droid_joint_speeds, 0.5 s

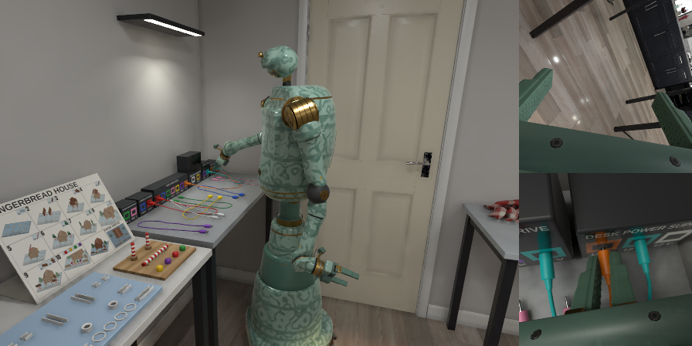R joints -27 53 19 80 42 -41 -149, 314 -712 911, 47 -47 -74, -45 -86 25, 11. L joints -17 -3 14 40 3 -106 71, -166 321 691, -90 31 -32, -2 69 72, 110. Torso joints 460. Base. Camera 400 1371 1437, -18 -95 -26, -98 18 1

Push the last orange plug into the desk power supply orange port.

[0.13, 0.04, -0.11, -0.12, 0.04, 0.02, -0.04, 1.00, 0.00, 0.00, 0.00, 0.01, 0.00, -0.01, 0.00, 0.00, 0.000, 0.000, 0.000, -0.002]
